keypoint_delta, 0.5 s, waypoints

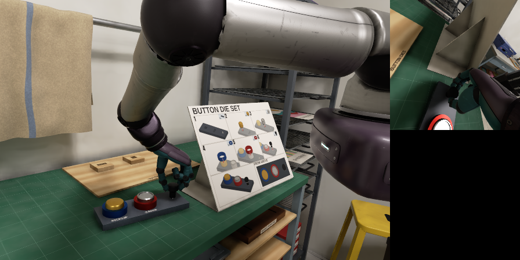R -39 312 672, 0 100 0, 90 0 44, 24, tips 14 29 124, 24 68 125, 6 67 125, -10 40 64, -21 39 58. Base. Camera 369, 2 22 97, 100 -7 0

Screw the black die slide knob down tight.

R500499501514500536486500463t500499500i500501500m500501500r500499499l500500500 B500500500
